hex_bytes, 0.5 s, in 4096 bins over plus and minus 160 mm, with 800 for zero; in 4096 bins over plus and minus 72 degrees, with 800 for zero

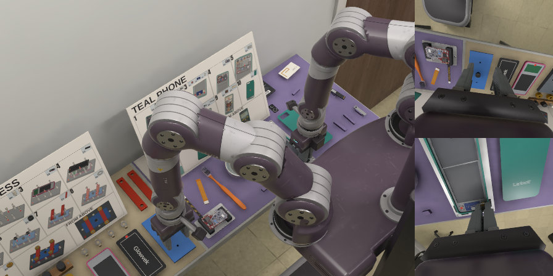R 224 1366 926, 1 100 -1, 78 0 63, 8. L -133 1310 645, 0 100 0, -78 0 -63, 45. Base. Camera 1401, -3 81 59, 100 4 0

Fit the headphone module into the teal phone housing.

7F0811821800800800ED380080080080080080085E800800800
